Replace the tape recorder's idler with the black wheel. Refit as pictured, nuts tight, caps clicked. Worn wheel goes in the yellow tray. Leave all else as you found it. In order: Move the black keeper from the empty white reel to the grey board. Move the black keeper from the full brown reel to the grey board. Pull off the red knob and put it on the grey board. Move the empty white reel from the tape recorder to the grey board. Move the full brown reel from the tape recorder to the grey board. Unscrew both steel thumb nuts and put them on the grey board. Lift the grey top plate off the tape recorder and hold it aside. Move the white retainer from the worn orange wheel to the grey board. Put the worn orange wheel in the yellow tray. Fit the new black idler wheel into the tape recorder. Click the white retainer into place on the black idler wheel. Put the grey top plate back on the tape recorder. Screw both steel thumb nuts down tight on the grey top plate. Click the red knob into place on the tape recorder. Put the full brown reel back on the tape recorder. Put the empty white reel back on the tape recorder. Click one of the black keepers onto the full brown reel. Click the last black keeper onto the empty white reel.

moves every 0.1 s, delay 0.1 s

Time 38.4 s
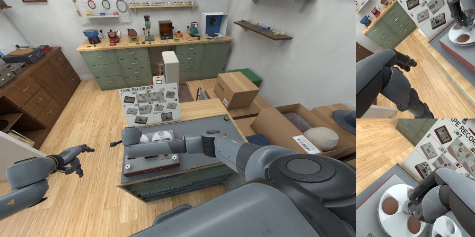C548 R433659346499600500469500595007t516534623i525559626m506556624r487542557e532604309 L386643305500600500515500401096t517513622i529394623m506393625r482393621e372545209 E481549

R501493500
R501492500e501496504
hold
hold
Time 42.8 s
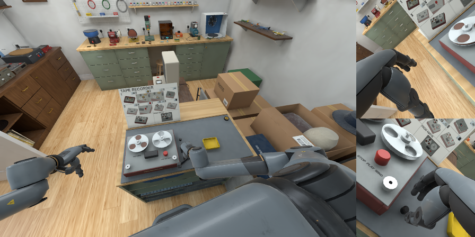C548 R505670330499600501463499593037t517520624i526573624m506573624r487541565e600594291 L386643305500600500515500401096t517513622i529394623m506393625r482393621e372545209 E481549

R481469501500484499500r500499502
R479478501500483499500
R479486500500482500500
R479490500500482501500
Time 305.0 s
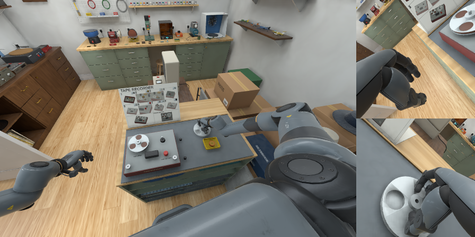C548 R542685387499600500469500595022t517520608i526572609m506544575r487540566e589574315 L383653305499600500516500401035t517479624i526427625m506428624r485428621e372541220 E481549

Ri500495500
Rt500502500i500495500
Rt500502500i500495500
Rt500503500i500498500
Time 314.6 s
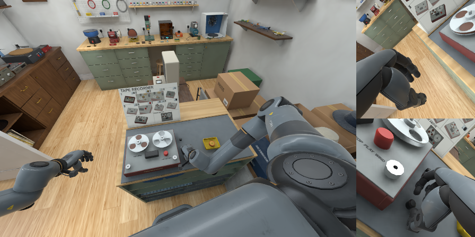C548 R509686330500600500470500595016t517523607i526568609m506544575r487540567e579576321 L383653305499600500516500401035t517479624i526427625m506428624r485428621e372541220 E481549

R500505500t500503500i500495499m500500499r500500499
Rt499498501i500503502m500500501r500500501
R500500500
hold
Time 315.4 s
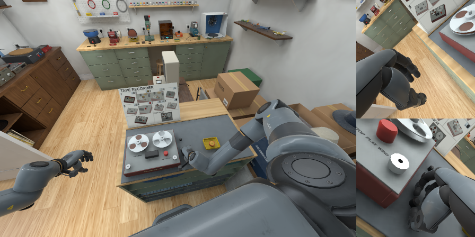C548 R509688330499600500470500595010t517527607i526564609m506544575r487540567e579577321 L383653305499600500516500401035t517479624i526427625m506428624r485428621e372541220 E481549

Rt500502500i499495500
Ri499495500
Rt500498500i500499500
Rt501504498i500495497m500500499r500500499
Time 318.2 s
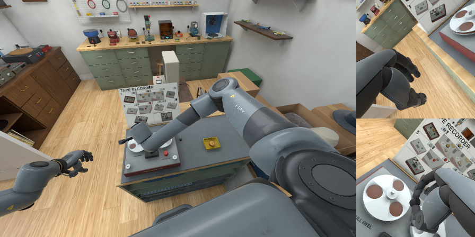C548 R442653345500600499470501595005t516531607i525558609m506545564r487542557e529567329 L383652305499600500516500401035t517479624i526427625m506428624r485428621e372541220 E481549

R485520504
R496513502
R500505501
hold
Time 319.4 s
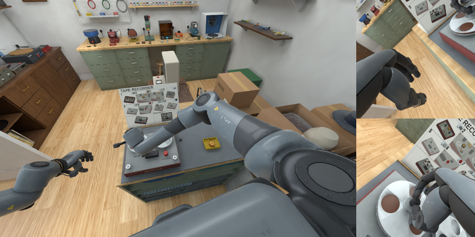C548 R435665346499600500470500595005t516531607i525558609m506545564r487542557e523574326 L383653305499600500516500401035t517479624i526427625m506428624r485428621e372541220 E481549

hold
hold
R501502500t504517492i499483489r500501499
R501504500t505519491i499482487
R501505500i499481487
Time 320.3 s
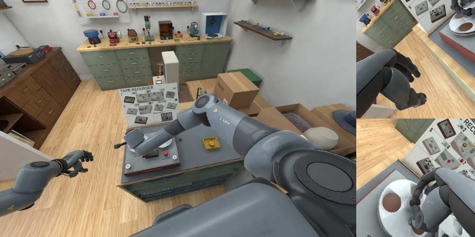C548 R434666347499600500470499595005t517531607i525558609m506545564r486543556e523575326 L383653305499600500516500401035t517479624i526427625m506428624r485428621e371542221 E481549

R500508500
R500506500
R500503500
R500501500
R500499500
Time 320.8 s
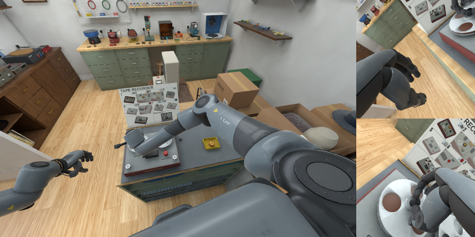C548 R435666347499600500470500595005t517530607i525558609m506545564r486543556e523575326 L383653305499600500516500401035t517479624i526427625m506428624r485428621e372541221 E481549

L500500500
R500499500
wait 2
R500499500t502510496i499490494
R500498500t500500499i500499500
Rt500499500i500501500
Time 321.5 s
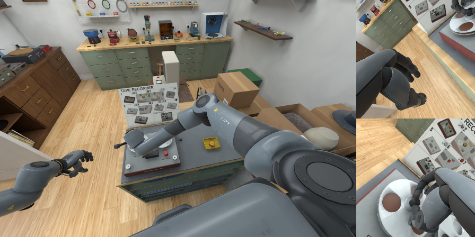C548 R435665346499600500470500595005t517530607i525558609m506545564r486543556e524575325 L383653305499600500516500401035t517479624i526427625m506428624r485428621e372541220 E481549

R500497500t500498500i500502500
R500492500t500498500i500502500
R501485501t500497499i500503499
R507480502t501493500i501508499m500499504r500499504e509483508
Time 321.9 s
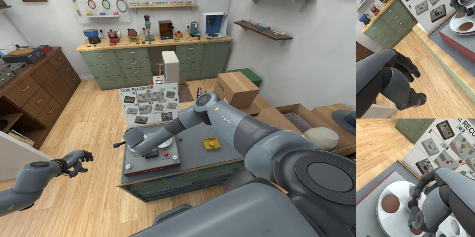C548 R435662347499600500470500595009t516527607i525561609m506545564r486543556e525573326 L383653305500600500516500401035t517479624i526427625m506428624r485428621e372541220 E481549

R514477503t501496500m500499507r500497506
R527479507t501499500m500498508r500497507
R539483510t500501500m500500506r500499506
R547490512m500500504r500500504e542483508
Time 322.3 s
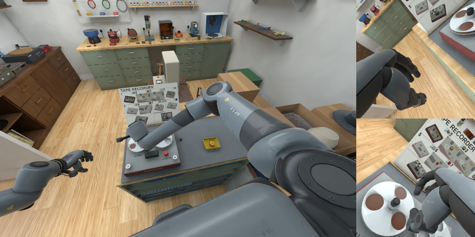C548 R446652350499600500470500595015t517524607i526568609m506543572r487540564e537565331 L383653305500600500516500401035t517479624i526427625m506428624r485428621e372541220 E481549

R549496512m500501503r500500503e543485504
R548501512e543491500
R547505512r500500501e539492498
R546509512
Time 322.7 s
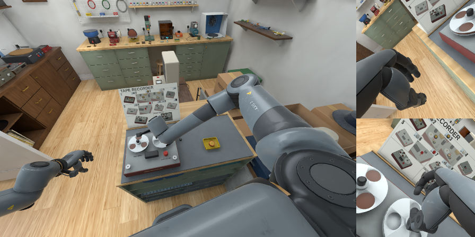C548 R467652355499600500469500595016t517524607i526568609m506544575r487540566e555560332 L383653305499600500516500401035t517479624i526427625m506428624r485428621e372541220 E481549

R546511512
R546515512
R545519511e528501491
R542523511
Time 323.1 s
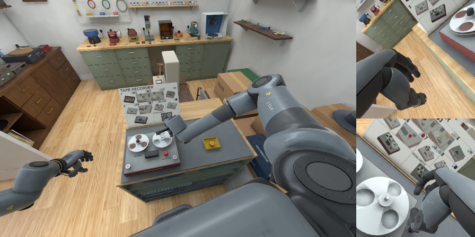C548 R487658361499600500470500595016t517524607i526568609m506544575r487540567e570560329 L383652305499600500516500401035t517479624i526427625m506428624r485428621e372541220 E481549

R538528510
R532533509
R526536507
R516533504e500518496
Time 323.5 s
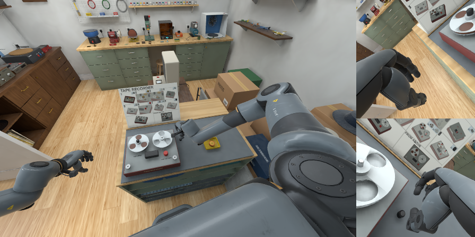C548 R501673365500600500469500595016t517524607i526568609m506544575r487540567e576567325 L383653305499600500516500401035t517479624i526427625m506428624r485428621e372541220 E481549

R507526501
R501514500
R501504500500500500500
hold
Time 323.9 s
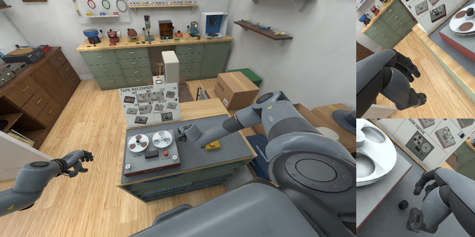C548 R503680366499600500469500595016t517524607i526568609m506544575r487540567e575571324 L383653305499600500516500401035t517479624i526427625m506428624r485428621e372541220 E481549

R500499500
hold
hold
R499500500
hold
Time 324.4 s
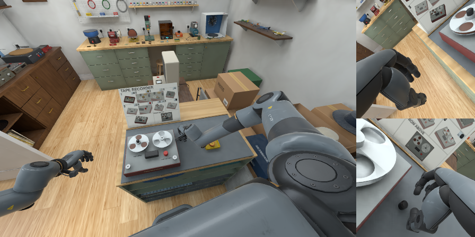C548 R503680366499600500469500595016t517524607i526568609m506544575r487540567e575571324 L383653305499600500516500401035t517479624i526427625m506428624r485428621e372541220 E481549

hold
hold
R496505498
R493511496
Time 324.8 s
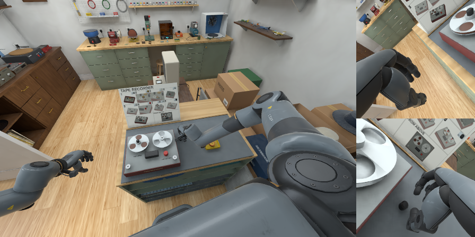C548 R502681365499600500469500595016t517524607i526568609m506544575r487540567e574572324 L383653305499600500516500401035t517479624i526427625m506428624r485428621e372541220 E481549

R495513496
R498513498
R500511499
R501510499
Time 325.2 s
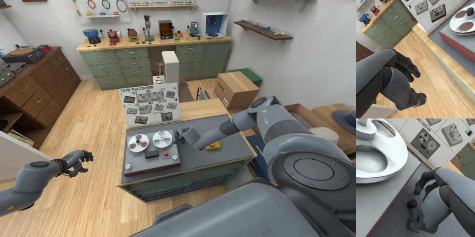C548 R501686364499600500470500595016t517524607i526568609m506544575r487540567e572576324 L383653305499600500516500401035t517479624i526427625m506428624r485428621e372541220 E481549

R500506500
hold
hold
hold
hold
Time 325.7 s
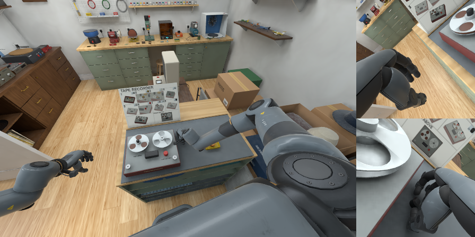C548 R501688364499600500469500595016t517524607i526568609m506544575r487540567e572578323 L383653305499600500516500401035t517479624i526427625m506428624r485428621e372541220 E481549

hold
R501500499
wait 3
Rt500505500i499496500
hold
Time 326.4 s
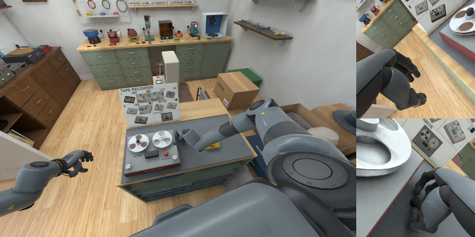C548 R501688364499600500469500595015t517525607i526567609m506544575r487540567e572578323 L383653305499600500516500401035t517479624i526427625m506428624r485428621e372541220 E481549

Ri499496500
Ri499495500
Rt500501500
Rt500502500i499495500
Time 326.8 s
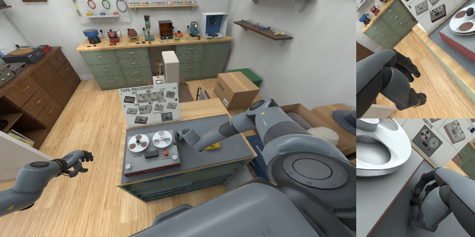C548 R501688364499600500469500595007t517529607i525561609m506544575r487540567e572578323 L383653305499600500516500401035t517479624i526427625m506428624r485428621e372541220 E481549

Rt500503500i499495500
Rt500501499i500498499
Rt501506497i499494496m500500498r500500498
Rt502512495i499489493m500500497r500500497
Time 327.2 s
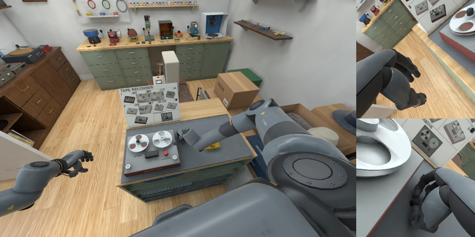C548 R501688364499600500469500595005t517530607i525559609m506544574r487540566e572578323 L383653305499600500516500401035t517479624i526427625m506428624r485428621e372541220 E481549

Rt502514494i499488493
R500499500t503514494i499486492m500500497r500500497
R500493500t503515494m500500497r500500497e500492503
R500485500m500500497
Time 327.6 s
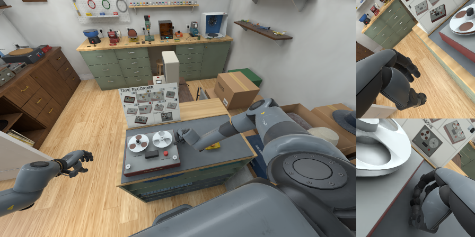C548 R501687364499600500469500595004t516531607i525559609m506544570r487540562e572576324 L383653305499600500516500401035t517479624i526427625m506428624r485428621e372541220 E481549

R498473500m500500497r500500497
R494464498
R487458496i499485491m500500497r500500497e502472506
R478457493e497473507
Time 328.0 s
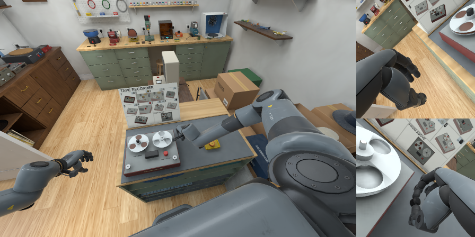C548 R498672363499600500469500595004t516531607i525559609m506544567r487540559e574567326 L383653305499600500516500401035t517479624i526427625m506428624r485428621e372541220 E481549

R468462491m500500497r500501498e487480509
R461471488e480487510
R456481486e473497510
R456490486m500501499r500501499e468504509
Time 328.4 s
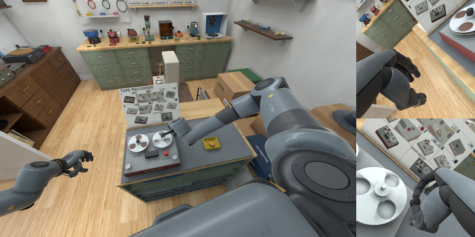C548 R482659358499600500469500595004t516531607i525559609m506544564r487541557e566561329 L383653305499600500516500401035t517479624i526427625m506428624r485428621e372541220 E481549

R466500489e472508506
R478506493e480509503
R490506497
R497502499
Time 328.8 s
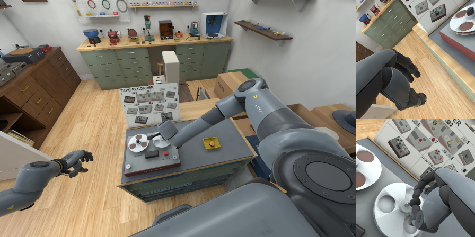C548 R472660354500600500470500595005t516531607i525559609m506545564r487542557e557564331 L383653305500600500516500401035t517479624i526427625m506428624r485428621e372541220 E481549

hold
hold
R500503500
R500507500
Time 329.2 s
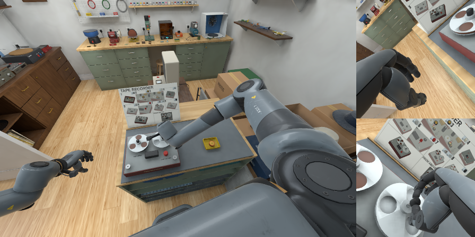C548 R471660354499600500469500595005t516531607i525559609m506545564r487542557e557565331 L383653305499600500516500401035t517479624i526427625m506428624r485428621e372541220 E481549

R500508500
R500508500
R500507501
R500506500
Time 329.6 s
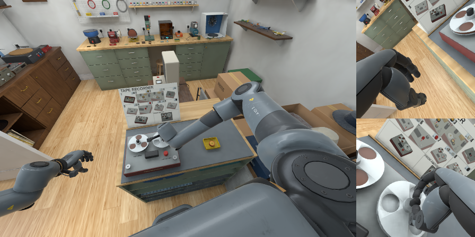C548 R471664354499600500469500595005t516531607i525559609m506545564r487542557e556567331 L383653305499600500516500401035t517479624i526427625m506428624r485428621e372541220 E481549

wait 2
R500500500
hold
Rt504517492i499483489r500501500
R500502500t505519491i499481487
R500504500t505520490i499480486
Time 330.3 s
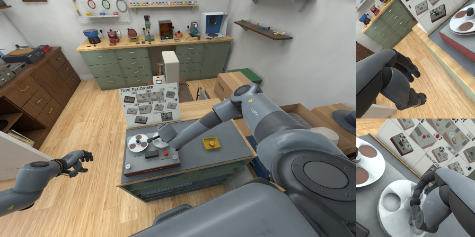C548 R471665354499600500469500595005t516531607i525559609m506545564r486542557e556568330 L383653305499600500516500401035t517479624i526427625m506428624r485428621e372541220 E481549

R501505500
R501507500
R501508500
R501509500
